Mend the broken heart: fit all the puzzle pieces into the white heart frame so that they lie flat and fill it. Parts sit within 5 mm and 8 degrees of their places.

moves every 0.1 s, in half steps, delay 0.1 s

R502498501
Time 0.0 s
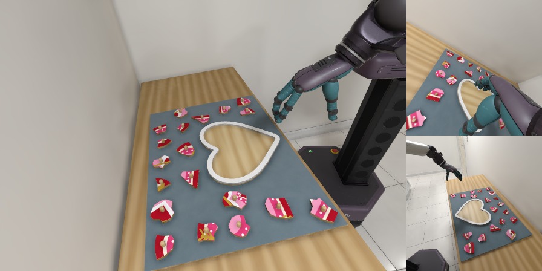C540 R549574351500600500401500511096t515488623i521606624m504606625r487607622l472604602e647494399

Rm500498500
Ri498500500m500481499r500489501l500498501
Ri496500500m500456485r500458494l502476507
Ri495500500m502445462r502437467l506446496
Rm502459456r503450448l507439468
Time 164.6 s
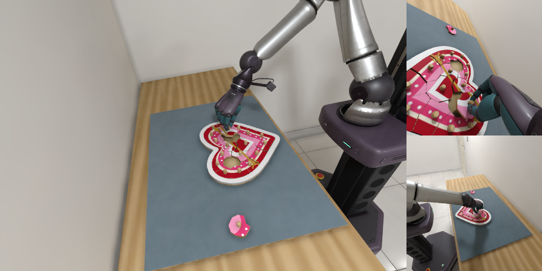C540 R510622406487599508437498423001t515534624i516557626m506544564r490542557l478542552e601525455

R504512498
hold
hold
hold
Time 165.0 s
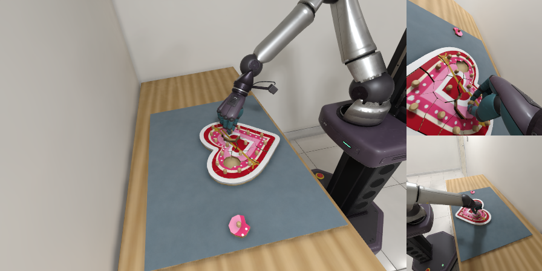C540 R511625405488599507440498420001t515534624i516557626m506544564r490542557l478542552e600527456

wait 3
R501502498499504502500
R501506498499508502500
R503508499500508500500
R503508499
R503508499
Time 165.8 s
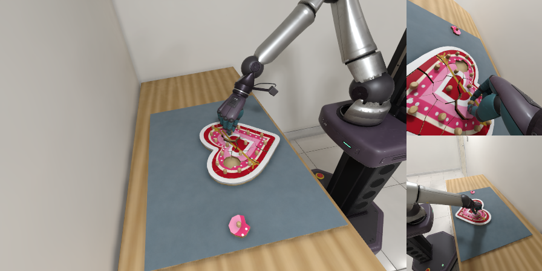C540 R511626405488599507437498423001t515534624i516557626m506544564r490542557l478542552e599526455

R503508499
R504506498
R507504497
hold
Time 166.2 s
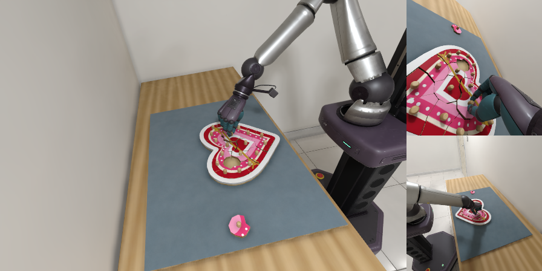C540 R511627405488599507436498423001t515534624i516557626m506544564r490542557l478542552e599526455

hold
R500502500496500495500
R498504503491500487500
R494508506487500483500t502508498
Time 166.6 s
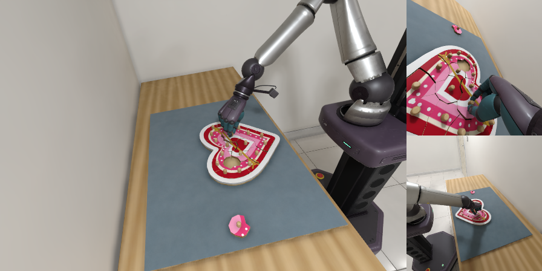C540 R512628405489599506436498423001t514534624i516557626m506544564r490542557l478542552e599526455

R494506506487500483500
R495506504490500489500
R496504502
hold
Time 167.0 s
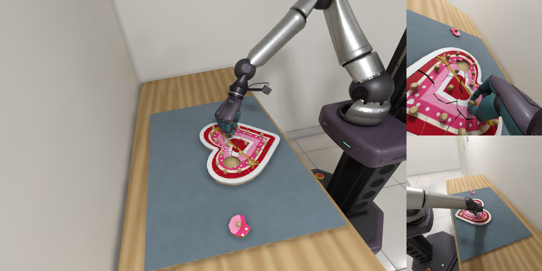C540 R511629405499600499436499423001t515534624i516557626m506544564r490542557l478542552e595531459

hold
R503500499
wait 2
R503498499t501504499i501497499
R503496499t500499500i500499500
R503494499t500498500i500502500
R503492499t500496500i499504500
R502486501t500491499i499511499m500500502r500500502l500500501
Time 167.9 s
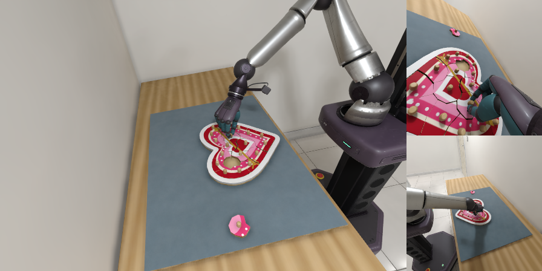C540 R511629405499600499436499423003t515533625i516558626m506544564r490542557l478542552e595531460

R502476497t500493500i499509500m500500504r500498503l500498504
R500466481t500496500r500499506l500499503
R500460460i500501500m500498505l501498505
R496468417501500498500t500501500m500498504r500500504l501499504
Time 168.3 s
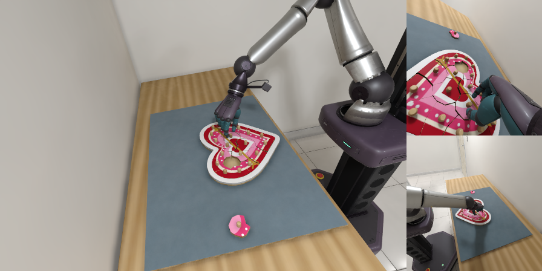C540 R511626405499600499436499423016t515525624i515568626m506544567r490540561l478540555e596530458

R495480378m500499504
R495492352r500500502l500500502
R494496345m500501502
R494496345
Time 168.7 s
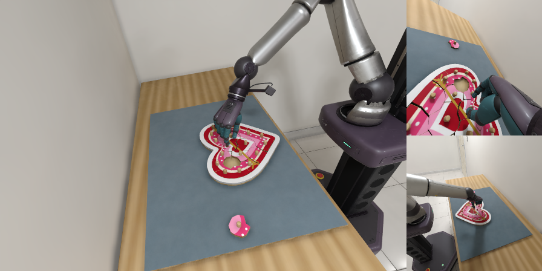C540 R510622386500600500436500423014t515526624i515568626m506542572r490540565l479539559e591525447

R494496345m500501502
R495498343
R495498343
R495498343500498500500
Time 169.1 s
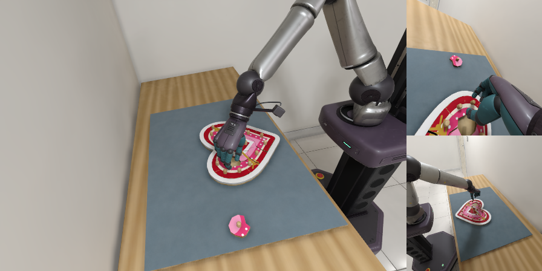C540 R509621359500600500436500423014t515526624i515568626m507543574r490540566l479539560e582521428

R493498346
R496500358
R497504375
R500514407
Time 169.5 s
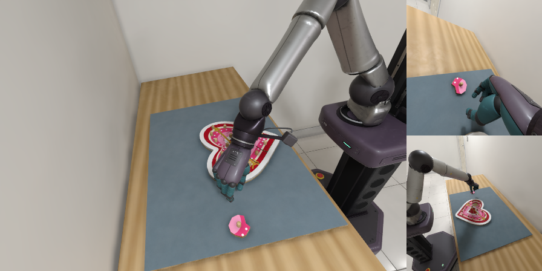C540 R507622332501600500437500423014t515526624i515568626m507543574r490540566l479539560e575523408

R500522441
R499524471
R500518488
R501510498
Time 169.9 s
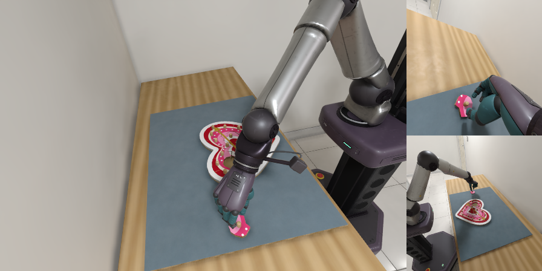C540 R507625319500600500437500422014t515526624i515568626m507543574r490540566l479539560e572526397

hold
hold
hold
hold
hold
